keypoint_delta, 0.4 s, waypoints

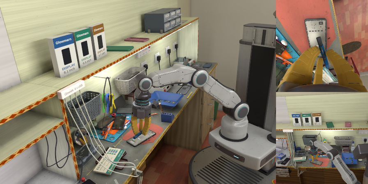R -37 631 975, -12 99 -4, 82 7 -57, 19. Camera 682, -3 40 92, 100 8 0

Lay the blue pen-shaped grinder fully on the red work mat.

R485506594506501502497501509
